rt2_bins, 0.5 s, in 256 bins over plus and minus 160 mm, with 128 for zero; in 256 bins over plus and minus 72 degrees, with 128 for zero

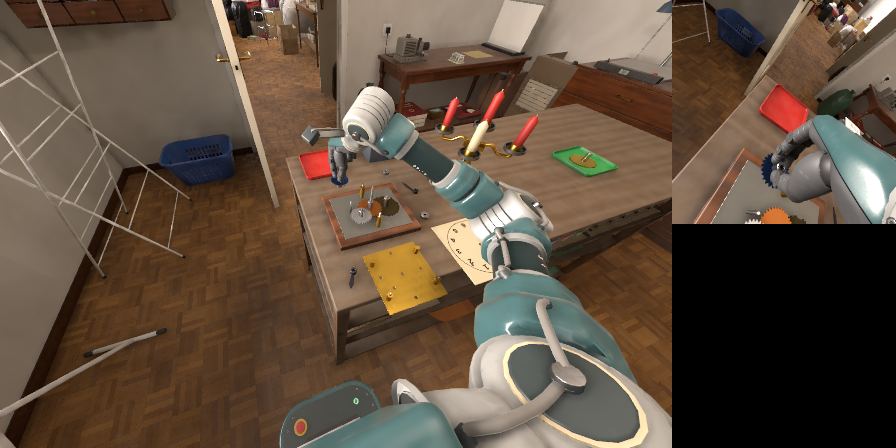R 579 -203 978, 0 0 -100, 100 -2 0, 7, tips 16 34 124, 24 54 125, 6 57 126, -10 43 56, -22 42 51. Base. Head -20 50. Camera 125 -30 1354, 60 -22 -77, -34 -94 0

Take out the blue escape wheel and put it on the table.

0 190 149 86 128 128 122 255 128 128 128 128 128 128 128 128 128 128 128 128 128 128 128 128 128 128 128 128
